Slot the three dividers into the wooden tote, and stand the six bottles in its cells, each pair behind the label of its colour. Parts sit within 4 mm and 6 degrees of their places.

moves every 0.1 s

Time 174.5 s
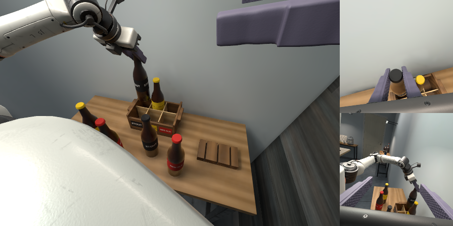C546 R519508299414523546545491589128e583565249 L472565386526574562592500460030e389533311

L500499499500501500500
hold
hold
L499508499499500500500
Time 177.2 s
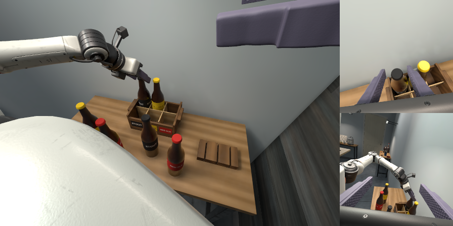C546 R519508299414523546545491589128e583565249 L471584383528575560591500458058e386532307

L504474478499509501500
L510485473498515501500
L515493471498518501500
L516496470498518501500
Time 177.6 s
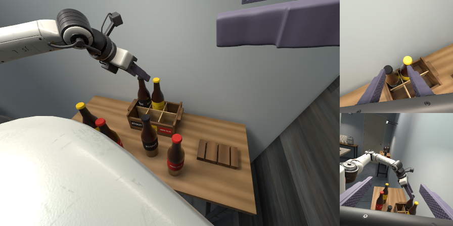C546 R519508299414523546545491589128e583565249 L474576372538577552581500441058e383531302

L517499470497519502500
L518500470498519502500
L518501470498519502500
L517501471498518502500
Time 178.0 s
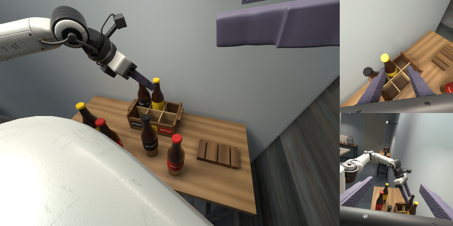C546 R519508299414523546545491589128e583565249 L482576358548580537561500421058e382531300

L516502472498518501500
L515502472499519501500
L515502471499519501500
L515501471499519501500
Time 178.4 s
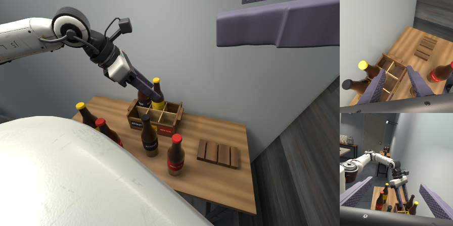C546 R519508299414523546545491589128e583565249 L489576346555581521536500407058e383531302

L514501471500519500500
L512501470500518500500e503505506
L511501469500518500500
L511501469500519500500
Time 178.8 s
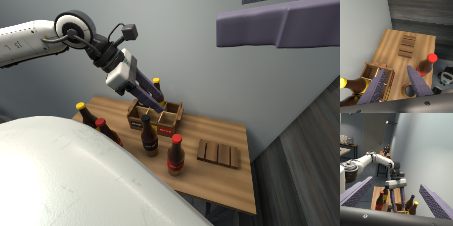C546 R519508299414523546545491589128e583565249 L494577332558581505508500400058e385533305

L510502468499519500500
L509501468499519499500
L509501469500519499500
L508502471500518500500
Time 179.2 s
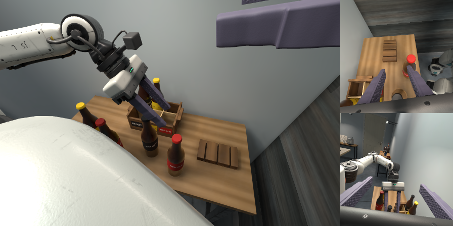C546 R519508299414523546545491589128e583565249 L498577318558581488479500402058e387534309

L507503474499518500500
L506505478499517500500
L504505486500513500500
L502504493500509500500
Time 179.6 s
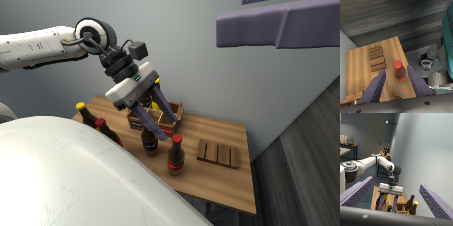C546 R519508299414523546545491589128e583565249 L501579309553581474456500410058e392535315

L501502497500505500500
hold
hold
L505507497
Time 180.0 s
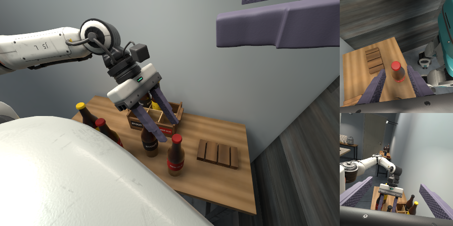C546 R519508299414523546545491589128e583565249 L501580308551581472452500412058e393535316

L511516494
L516524492
L518528491
L515524491
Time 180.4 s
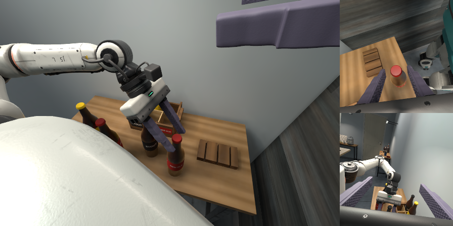C546 R519508299414523546545491589128e583565249 L508589304551581471452500412058e398537321

L511517494
L505509497
hold
L500500500
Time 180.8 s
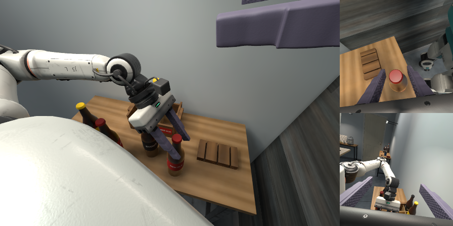C546 R519508299414523546545491589128e583565249 L510594303551581472452500412058e401539324

L500500500500500500460
L500500500500500500460
L500500500500500500460
hold
L500500500500500500460
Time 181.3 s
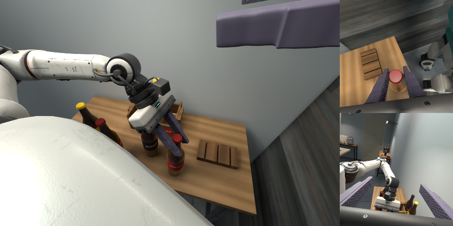C546 R519508299414523546545491589128e583565249 L511594303552581472452500412030e401539324

L500500500500500500470
hold
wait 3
L500491501500499500500
L500480504500497500500
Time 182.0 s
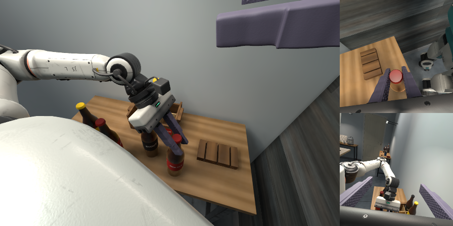C546 R519508299414523546545491589128e583565249 L510593303551581472452499412030e401539324

L501468515501492499500
L500461526500487499500
L500460535500484499500
L500464539500483499500
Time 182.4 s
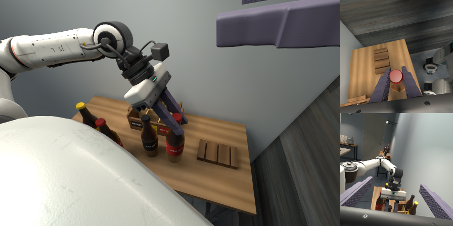C546 R519508299414523546545491589128e583565249 L510578313555581481469499405030e399536323

L499468540501482499500
L499472541501482500500
L498477544500482500500
L498482547500482499500
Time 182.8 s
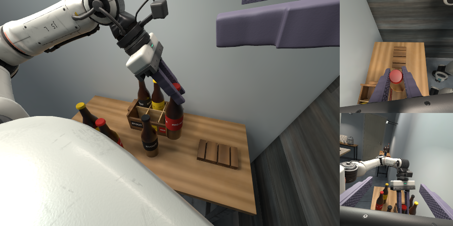C546 R519508299414523546545491589128e583565249 L510566332558581497495499400030e400535324

L498487550501482499500
L498493552501482500500
L498498553500483500500
Re500501500 L498501553500483500500e508499506
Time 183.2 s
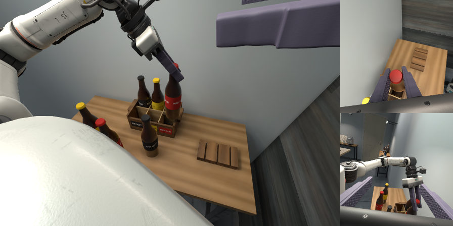C546 R519508299414523546545491589128e583565249 L509563355557581513522499402030e403536326

L497504549500483500500
L498505543501484500500
L499506528501487500500
L499504513500491500500
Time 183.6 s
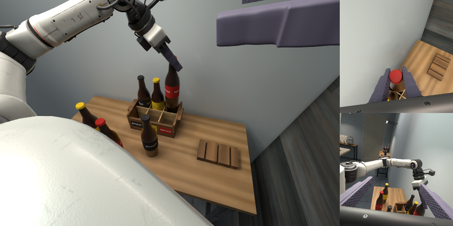C546 R519508299414523546545491589128e583565249 L508565373553581526544500410030e407535329

L499501504500495500500
L500499500
hold
hold
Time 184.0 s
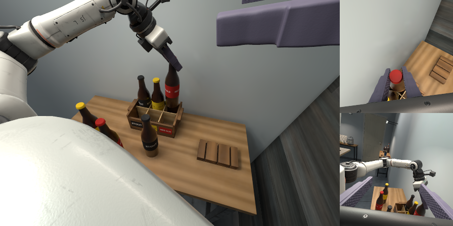C546 R519508299414523546545491589128e583565249 L508566374551581528548500412030e407536329

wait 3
L499498499
hold
hold
L500498499
hold
L500503499
L500511499
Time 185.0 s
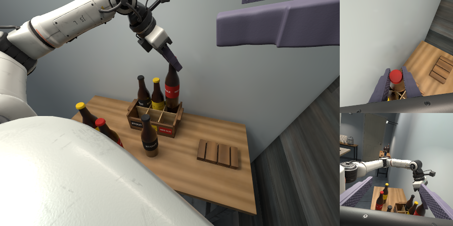C546 R519508299414523546545491589128e583565249 L508567374552581528548500412030e407536329

L500520500
L500524500499500501500
L499531499
L500538499
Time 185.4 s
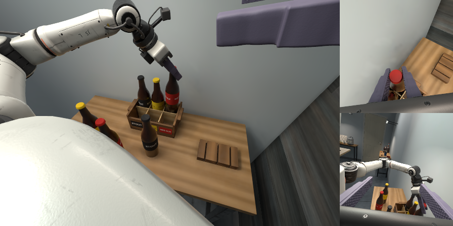C546 R519508299414523546545491589128e583565249 L508578374551581528548500412030e405538328

L499538499
L499529499
L499517499
hold
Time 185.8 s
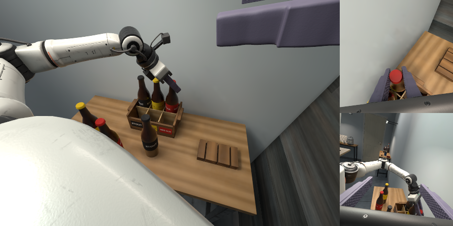C546 R519508299414523546545491589128e583565249 L508592374551581528548500412030e404540327

hold
hold
L500501499500500500516
hold
hold
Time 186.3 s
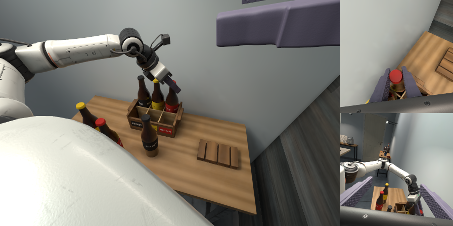C546 R519508299414523546545491589128e583565249 L508592374551581528548500412030e404540327

hold
hold
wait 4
L500500501
hold
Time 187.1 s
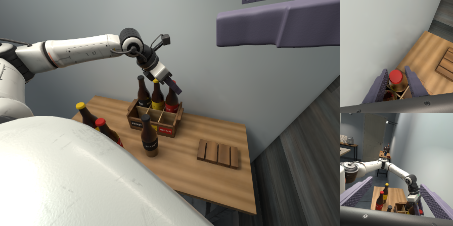C546 R519508299414523546545491589128e583565249 L508592374551581528548500412046e404540327

hold
hold
L497491499500500500512
L494481497
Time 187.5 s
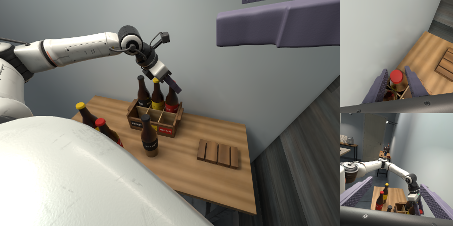C546 R519508299414523546545491589128e583565249 L507590374551581528548500412046e404540326

L490471495
L486465493
L476470489499501501500
L465480486499501502500
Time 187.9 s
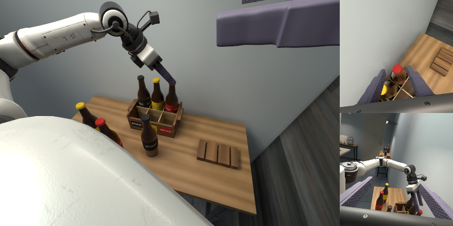C546 R519508299414523546545491589128e582565249 L499577370551582527548500412058e399537322

L457488484499501503500
L453494483498501503500
L452497483497502503500e474497466
L452499483497502504500
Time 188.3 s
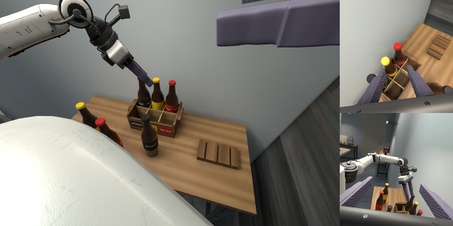C546 R519508299414523546545491589128e583565249 L478573362548585524546499411058e386534308

L452500483498502504500
L451501483498501504500
L451501482498501503500
L452501482499501503500e487504460
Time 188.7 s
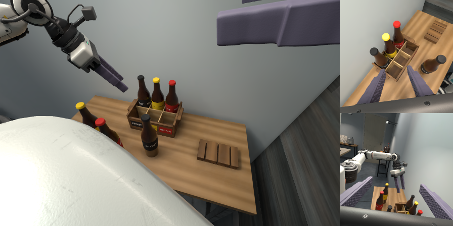C546 R519508299414523546545491589128e583565249 L456574355544587522545500410058e377532289

L453502481499501503500
L453503480
L453503479
L454504479
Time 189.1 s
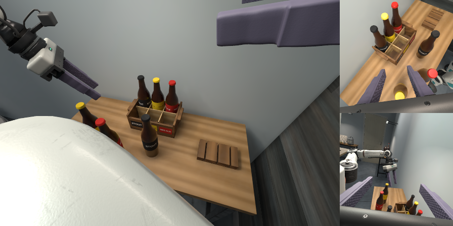C546 R519508299414523546545491589128e583565249 L435575346542588521544500410058e374535269

L456506480e500508463
Re500500500 L459507481e502511468
L469508485
L479507490
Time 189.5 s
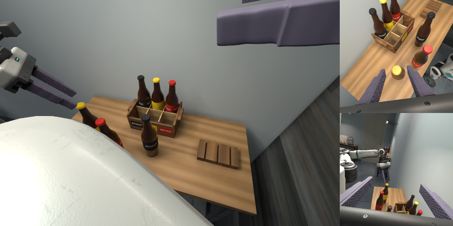C546 R519508299414523546545491589128e583565249 L420578338543588521544500410058e374539255

L490505496
hold
L500500500
hold
hold
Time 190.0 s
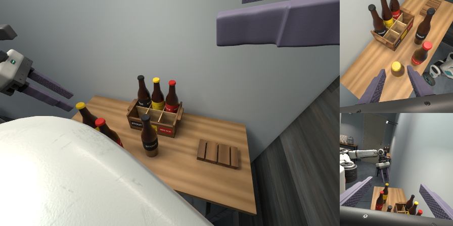C546 R519508299414523546545491589128e583565249 L418579337542588521544500410058e374539253

hold
L504509503
L509518505
L513526506
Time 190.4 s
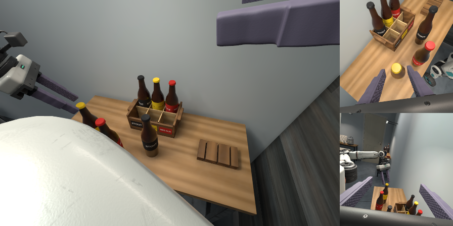C546 R519508299414523546545491589128e583565249 L421584339542588520544500410058e374540253

L515530507
L513527506e500508507
L509519504
L504510502
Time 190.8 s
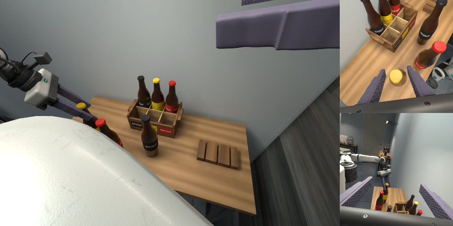C546 R519508299414523546545491589128e583566249 L426595341542588520544500410058e374543256

L501503501
hold
L500499500500500500460
L500500500500500500460
L500500500500500500460
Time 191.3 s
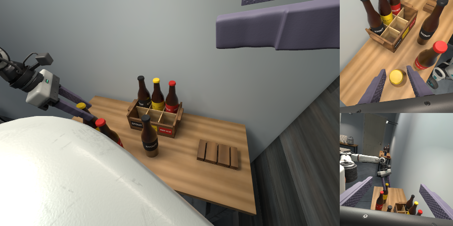C546 R519508299414523546545491589128e583566249 L426595341542588521544500410046e374543256

L500500500500500500460
L500500500500500500470
hold
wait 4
L501491500
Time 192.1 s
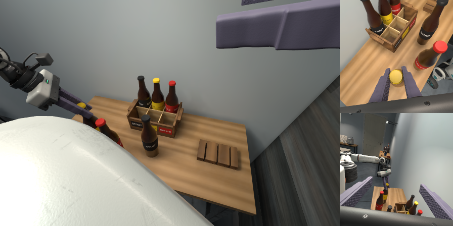C546 R519508299414523546545491589128e583566249 L426595341542588521544500410030e374543256

L504481501500499500500
L516471503
L529465505500498500500
L537465506500498499500e498494527
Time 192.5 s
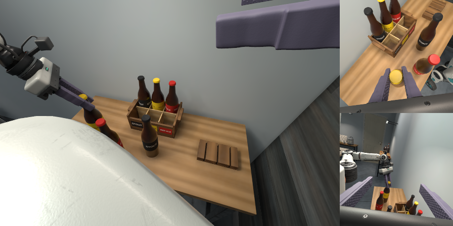C546 R519508299414523546545491589128e583566249 L433584342541589521546500411030e374539262

L540468507501498499500
L541470508501497499500
L543472509501497500500
L544475511501497500500
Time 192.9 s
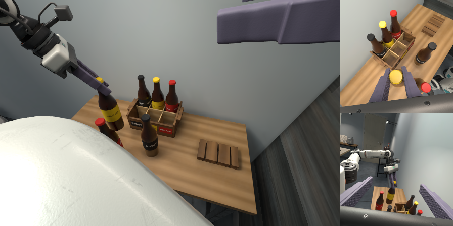C546 R519507299414523546545491589128e583565249 L451571346540589523549500413030e375534279

L544479514500497499500
L545485518500496499500
L545490522501496499500
L544496523501496499500
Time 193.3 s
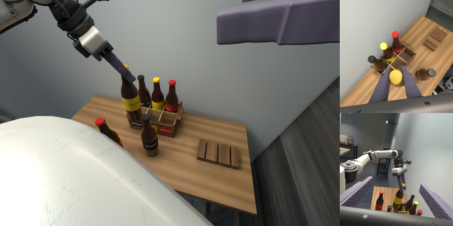C546 R519508299414523546545491589128e583565249 L471564353539589525554500416030e383532303

L540500522500495499500
L530504517500495499500
L519505511500496500500
L508503505
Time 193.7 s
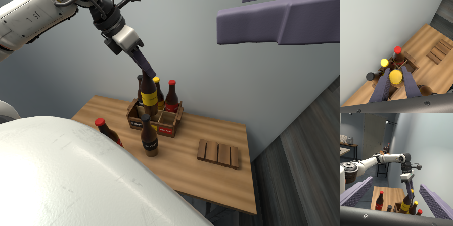C546 R519508299414523546545491589128e583565249 L485566361538589527559500420030e394534318

hold
L499498500
hold
hold
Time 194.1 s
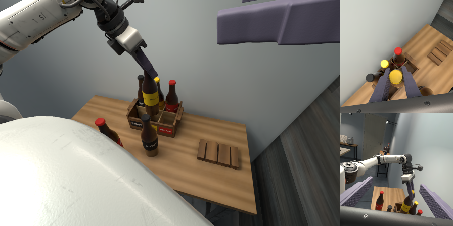C546 R519508299414523546545491589128e583565249 L485566362537589527560500420030e395534318

hold
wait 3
L500507499e494493494
L500516498
L499523498
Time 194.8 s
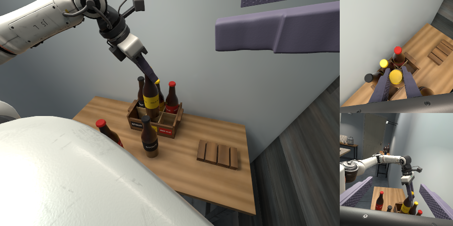C546 R519509299414523546545491589128e582567248 L485572361538588528560500420030e393534317

L499527499500499500500
L500534500
L500539500500500500500
L500534499
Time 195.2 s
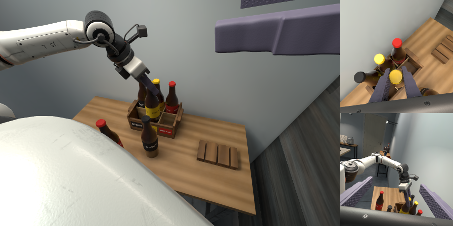C546 R519509299414523546545491589128e582566248 L485588362538588528560500420030e391534314

L499524499
L499511499
hold
hold
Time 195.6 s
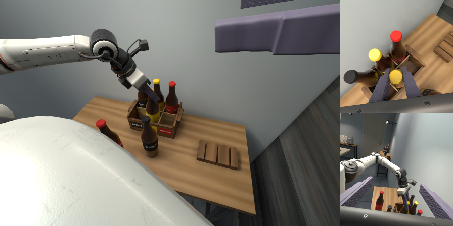C546 R519509299414523546545491589128e582566249 L485594362538588528560500420030e390534313

L500501499500500500516
hold
hold
hold
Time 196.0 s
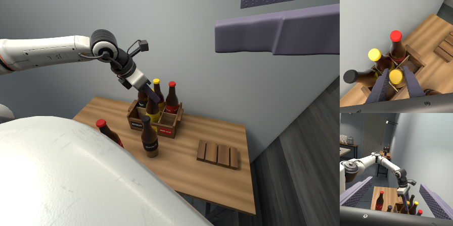C546 R519509299414523546545491589128e582566249 L485594361538588529560500420046e390534313

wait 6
L500500501
hold
hold
hold
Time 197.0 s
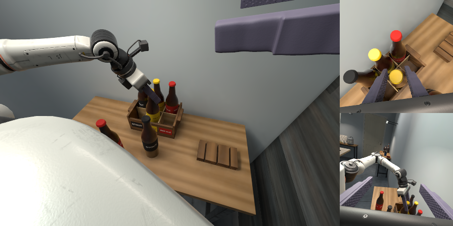C546 R519509299414523546545491589128e582566249 L485594362538588528560500420046e391534313

L498491499500500500512
L496481497
L493471495
L491467492499501501500
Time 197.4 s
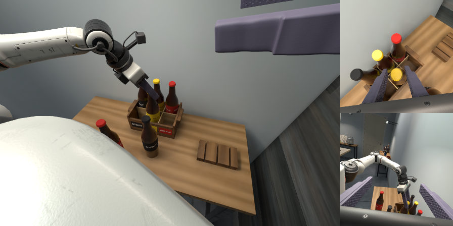C546 R519509299414523546545491589128e582566249 L484587360538588529560500420049e389533312

L483474485499504501500
L475485477499508502500e481493471
L467492470499510502500e478494460
L464495467498512502500e478492453
